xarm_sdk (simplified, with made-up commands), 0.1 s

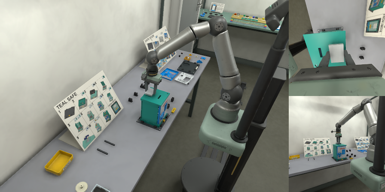R 480 132 214, 1 1 -100, 100 0 1, 44. Camera 50 1105 989, 35 -71 -61, -89 -46 3
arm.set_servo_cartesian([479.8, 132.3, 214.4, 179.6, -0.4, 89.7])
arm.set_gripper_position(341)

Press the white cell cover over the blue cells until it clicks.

arm.set_servo_cartesian([479.8, 132.3, 209.7, 179.6, -0.5, 89.8])
arm.set_gripper_position(264)
